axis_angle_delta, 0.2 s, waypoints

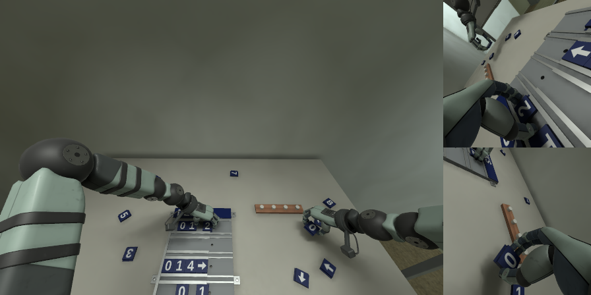R 412 -314 74, 1 1 -100, 83 56 1, 32, tips 12 14 104, 20 59 105, 5 59 105, -8 34 50. L 429 71 29, -1 -1 -100, 0 100 -1, 48, tips 12 -9 104, 20 -70 106, 6 -69 106, -9 -34 55. Base. Camera 140 2 642, 78 2 -62, 3 -100 0

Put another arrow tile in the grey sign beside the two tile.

right position: 0.6 6.2 0.3; rotation: 0.01 0.01 1.00 11.0; gripper: 1.7; thumb: 0.1 1.6 -0.3; index: -0.1 -0.8 -0.2; middle: 0.0 -0.7 -0.3; ring: 0.0 0.0 -0.1
left position: 0.4 0.5 1.5; rotation: 0.02 0.03 1.00 2.5; gripper: 4.8; thumb: 0.0 0.0 0.0; index: 0.0 0.0 0.0; middle: 0.0 0.0 0.0; ring: 0.0 0.0 0.0
base: 0.0 0.0 0.0
